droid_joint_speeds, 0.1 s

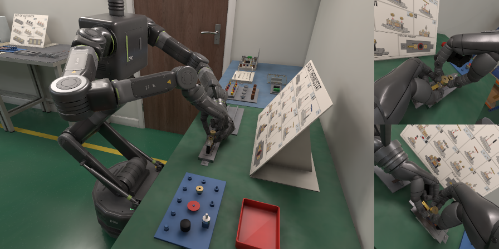R joints 68 63 -66 110 62 -61 30, 510 -270 66, -1 0 -100, 95 30 -1, 13, tips 14 32 124, 24 59 125, 7 60 125, -10 40 63, -21 39 57. L joints 67 -1 -83 61 91 -17 41, 513 -267 34, -32 -82 -47, -93 36 0, 5, tips 15 -32 124, 15 -61 125, 7 -44 65, -10 -42 57, -21 -41 52. Torso joints 253. Base. Camera 628 -962 491, -25 83 -50, 95 30 1

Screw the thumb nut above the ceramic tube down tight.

[0.01, -0.47, 0.01, 0.13, -0.88, -1.41, 2.05, 1.00, 0.000, 0.000, 0.000, 0.000, 0.000, 0.000, 0.000, 0.000, 0.000, 0.000, 0.000, 0.000, 0.000, 0.000, 0.000, 0.00, 0.00, 0.00, 0.00, 0.00, 0.00, -0.01, 1.00, 0.000, 0.000, 0.000, 0.000, 0.000, 0.000, 0.000, 0.000, 0.000, 0.000, 0.000, 0.000, 0.000, 0.000, 0.000, 0.000, 0.000, 0.000, 0.00]
